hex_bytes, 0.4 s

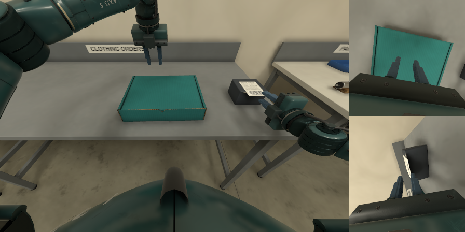R 337 271 366, -1 16 99, 0 99 -16, 21. L -79 186 498, 0 97 26, 100 0 0, 34. Base. Head 0 45. Camera 363, 0 71 71, 100 0 0

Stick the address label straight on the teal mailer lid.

8068988B38AE7F9803CF7800800800800800800B02800800800800800
